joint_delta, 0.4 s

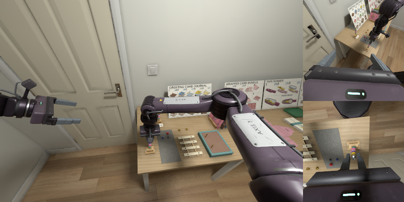R joints 91 19 -106 90 -74 1 162, 476 -48 148, 0 1 -100, 3 100 1, 21. L joints 53 86 -33 110 -62 32 -116, 497 277 419, 39 -68 -62, -88 -47 -5, 110. Torso joints 812. Base. Camera 141 -10 734, 77 -11 -63, -14 -99 0

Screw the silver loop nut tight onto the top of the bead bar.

R518494482501510519316500 L499501500501501501500500 B500500500
